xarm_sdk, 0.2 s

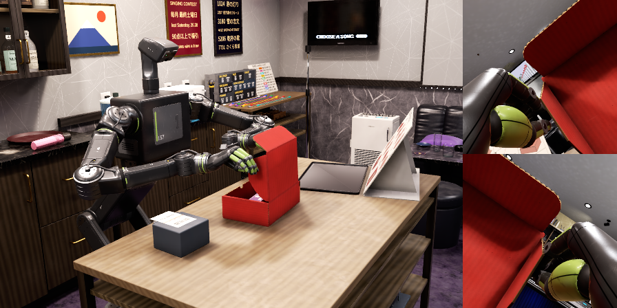R 598 -184 178, 84 21 -50, 49 12 86, 0, tips 13 51 121, 21 52 125, 2 51 125, -13 51 121, -28 53 109. L 557 77 178, 87 5 -50, -50 -1 -87, 0, tips 15 -44 124, 21 -54 125, 4 -50 125, -13 -51 121, -27 -53 109. Base. Camera 1342 -1379 592, -55 80 -25, 83 56 -3
right.set_servo_cartesian([598.3, -183.5, 178.1, 120.3, -0.1, 104.0])
right.set_gripper_position(0)
right.move_thumb(12.8, 51.0, 121.1)
right.move_index(21.2, 51.6, 124.6)
right.move_middle(2.4, 50.5, 125.1)
right.move_ring(-12.8, 50.5, 121.3)
right.move_little(-28.0, 52.8, 108.8)
left.set_servo_cartesian([557.1, 77.4, 177.9, -119.8, 0.9, -87.1])
left.set_gripper_position(0)
left.move_thumb(14.7, -44.3, 124.0)
left.move_index(21.3, -54.0, 125.3)
left.move_middle(3.8, -50.2, 125.0)
left.move_ring(-12.7, -50.9, 121.5)
left.move_little(-27.5, -53.1, 109.4)
base.move(0.0, 0.0, 0.0)

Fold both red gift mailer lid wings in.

right.set_servo_cartesian([587.3, -174.3, 178.7, 120.3, 0.0, 104.1])
right.set_gripper_position(1)
right.move_thumb(18.9, 71.4, 109.7)
right.move_index(20.0, 37.8, 118.1)
right.move_middle(4.5, 42.6, 121.2)
right.move_ring(-12.8, 50.9, 121.4)
right.move_little(-28.0, 53.2, 108.9)
left.set_servo_cartesian([547.8, 68.8, 177.7, -119.8, 1.0, -87.1])
left.move_thumb(14.9, -46.5, 122.8)
left.move_index(21.2, -51.9, 124.6)
left.move_middle(4.3, -49.3, 125.2)
left.move_ring(-12.7, -51.6, 121.4)
left.move_little(-27.5, -53.0, 109.4)
base.move(0.1, -0.2, 0.0)
